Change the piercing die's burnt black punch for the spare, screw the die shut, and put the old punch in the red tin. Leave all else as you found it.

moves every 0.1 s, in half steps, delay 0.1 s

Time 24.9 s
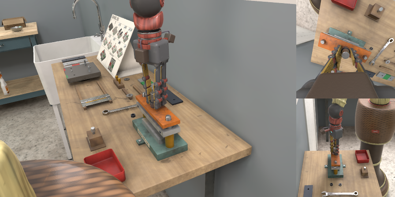C527 R499584413500600500416500554034e480433348

R498498499500540500500
R498498499500590500500
R498496499500616500500
R499496498500620500500
R499496498500620500500
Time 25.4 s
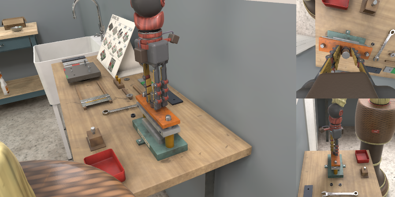C527 R499584413500600500456500590041e480434348

R499496498500620500500
R499496498499620502500
R499496498499620502500
R499496498499622502500
R499496498500622500500
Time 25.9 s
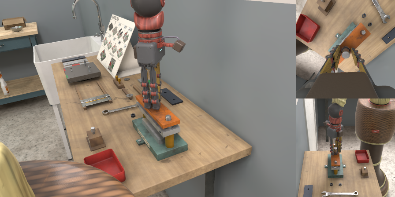C527 R499584413499600500555500583041e480434348

R499496498500620500500
R497496497500620500500
R497496497499620502500
R499496498499620502500
R501496498499620502500
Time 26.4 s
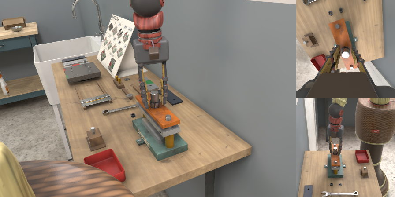C527 R498584413500600500600501494041e480434348

R499498498500620500500
R497498497500620500500
R497496497499620502500
R499494498499620502500
R499496498499620502500
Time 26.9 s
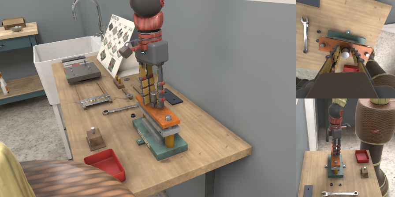C527 R499584413499600500545501410041e480434348

R499498498500620500500
R499496498500622500500
R499496498500622500500
R499496498499620502500
R499496498499620502500
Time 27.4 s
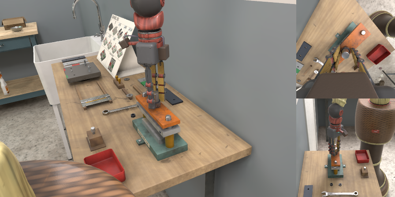C527 R499584413500600500444500417041e480434348

R499496498500620500460
R497496497500620500500
R497496497500612500500
R499496498500574500500
R499496498500532500500
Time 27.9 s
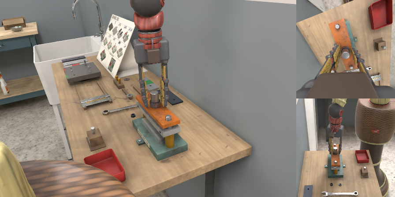C527 R499584413500600500400500502040e480433348

hold
hold
hold
hold
hold
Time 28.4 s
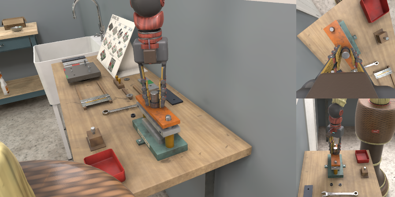C527 R499584413500600500400500508031e480434348

R499496498500452500500
R499496498500406500500
R499496498501382498500
R499496498501380498500
R499496498501380498500
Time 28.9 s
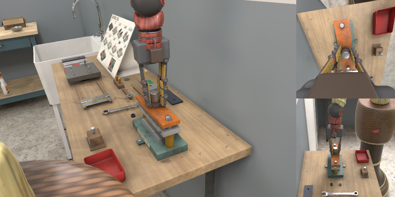C527 R499584413499600500414499449030e480434349

R499496498502380499500
R499496498502380499500
R499496498502378499500
R497496497501378498500
R497496497502380499500
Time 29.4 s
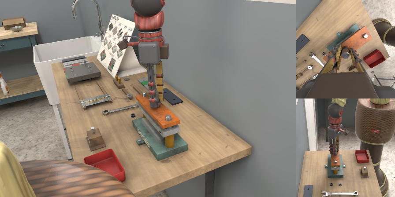C527 R499584413500600500501500400030e480434349

R497496497502380501500
R497496495500380500500
R497496495500380500500
R497496495500380500500
R497496495500378500500
